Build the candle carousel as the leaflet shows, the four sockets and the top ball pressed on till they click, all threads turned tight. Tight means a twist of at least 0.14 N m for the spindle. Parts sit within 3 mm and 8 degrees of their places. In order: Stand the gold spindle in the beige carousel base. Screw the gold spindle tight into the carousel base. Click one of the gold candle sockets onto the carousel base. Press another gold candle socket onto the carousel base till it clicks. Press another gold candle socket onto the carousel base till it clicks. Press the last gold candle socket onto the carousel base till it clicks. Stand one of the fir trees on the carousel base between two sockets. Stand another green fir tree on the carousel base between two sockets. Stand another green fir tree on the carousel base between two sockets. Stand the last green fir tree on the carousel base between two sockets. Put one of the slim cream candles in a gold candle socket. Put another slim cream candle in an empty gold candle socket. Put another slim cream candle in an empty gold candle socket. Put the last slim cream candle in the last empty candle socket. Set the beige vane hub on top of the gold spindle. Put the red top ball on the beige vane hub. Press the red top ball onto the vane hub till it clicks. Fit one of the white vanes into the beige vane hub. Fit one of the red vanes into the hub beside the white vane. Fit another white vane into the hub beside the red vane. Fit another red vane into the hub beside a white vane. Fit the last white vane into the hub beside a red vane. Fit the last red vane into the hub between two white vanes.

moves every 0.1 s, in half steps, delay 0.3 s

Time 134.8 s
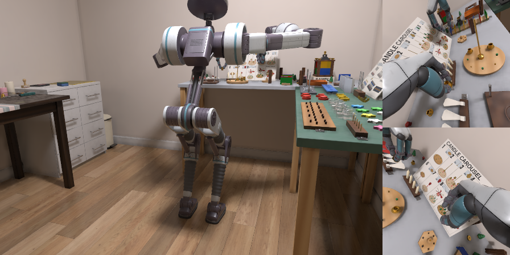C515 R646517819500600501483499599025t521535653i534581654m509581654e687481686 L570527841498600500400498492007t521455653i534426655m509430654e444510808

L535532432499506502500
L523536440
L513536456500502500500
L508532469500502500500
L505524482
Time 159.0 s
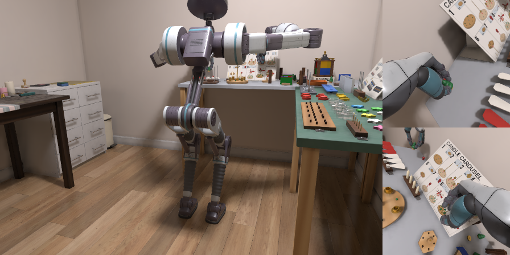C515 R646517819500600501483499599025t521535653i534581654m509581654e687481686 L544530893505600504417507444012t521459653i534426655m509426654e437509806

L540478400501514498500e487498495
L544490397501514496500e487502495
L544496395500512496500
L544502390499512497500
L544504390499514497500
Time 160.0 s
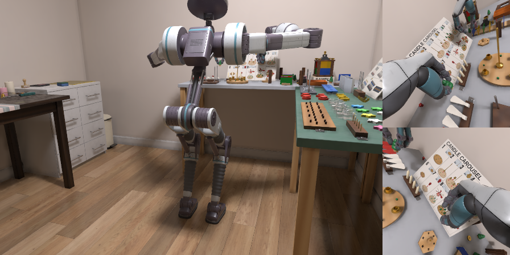C515 R646517819500600501483499599025t521535653i534581654m509581654e687481686 L564517843511599507408512464012t521459653i534426655m509426654e432509805

L535554415501514498500
L530560426501512496500
L524558436501508498500
L518552453499506497500
L512542468
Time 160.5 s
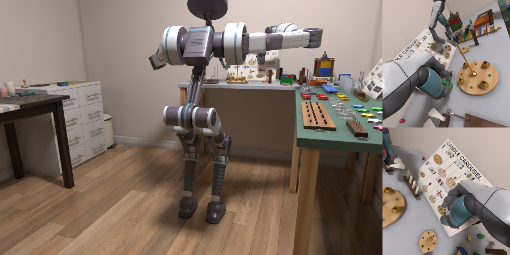C515 R646517819500600501483499599025t521535653i534581654m509581654e687481686 L575526818513599507404514475012t521459653i534426655m509426654e435515805

L506532485
L502522494500502500500
hold
hold
L500500500
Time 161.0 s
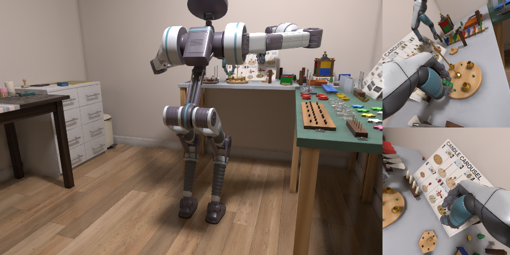C515 R646517819500600501483499599025t521535653i534581654m509581654e687481686 L579538807515599506404516479012t521459653i534426655m509426654e436523803

hold
hold
L500504500
L501506498
L501508498
L501508498
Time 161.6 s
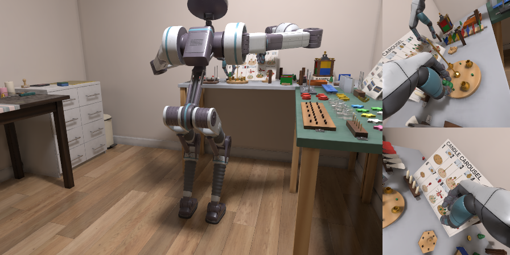C515 R646517819500600501483499599025t521535653i534581654m509581654e687481686 L579540807515599506403516480012t521459653i534426655m509426654e436524802

L500508500
L500506500
L500506500
L498506499
L498506499
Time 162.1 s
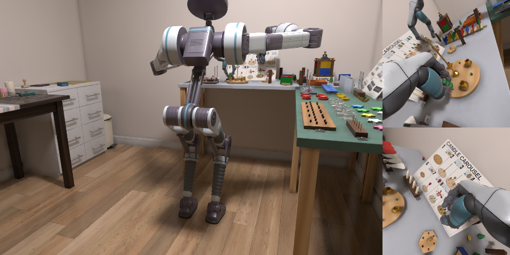C515 R646517819500600501483499599025t521535653i534581654m509581654e687481686 L579542807515599506403516480012t521459653i534426655m509426654e436525802

L500506500
L500506500
L500508500
L500508500
L500508500
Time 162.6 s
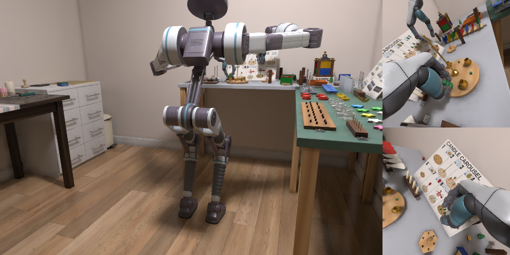C515 R646517819500600501483499599025t521535653i534581654m509581654e687481686 L579543807515599506403516480012t521459653i534426655m509426654e436526802

hold
hold
hold
Rt500496500i500504501m500503500 Lt501494499i499506499m500502500
Rt500494500i500505501m500505500 Lt500499500i500501500m500501500
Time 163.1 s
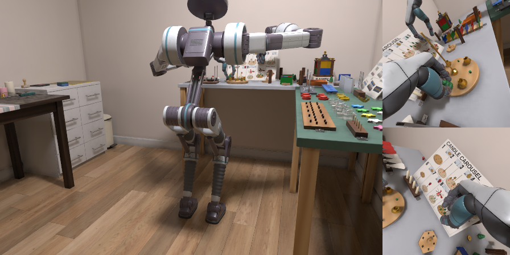C515 R646517819500600501483499599025t521535653i534581654m509581654e687481686 L579545807515599506403516480012t521459653i534426655m509426654e436526801

Lt500501500i500499500m500499500
Ri500502500
Lt500501500i500499500m500498500
Li500499500
Lt500505499i499495499m500494499
R502500501 Lt501508499i499490498m500492500
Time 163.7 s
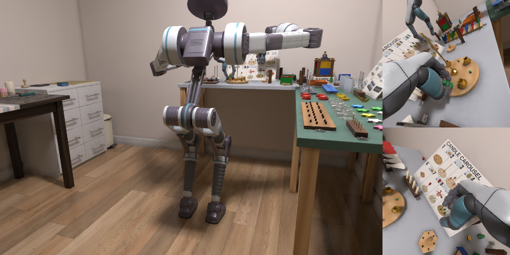C515 R646517819500600501483499599035t521530653i534586655m509586654e687481686 L579544807515599506403516480016t520461653i534424656m509425654e436526801

R517500500500504500500 L500494500t501506500i500493499
R534500500500506500500 L500486500m500497501e499488504
R556500498500510500500 L500476500t500500501e500482506
R572500497502512501500 L500470500t500499500i500501500
R589500498502516501500e506498474 L499464502
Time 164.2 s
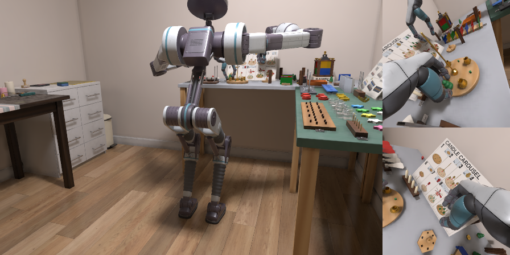C515 R648517819500600501485499599036t521530653i534586655m509586654e687481686 L579544807515599506403516480031t521468653i534416654m509417654e436526801

R600502497503518499500 L500460506
R606504498503520499500 L497458518499498502500
R608510498503520499500 L492460531497496503500
R605518499503520499500e503502486 L488460549496492505500
R603528501503520499500 L484464565496490505500
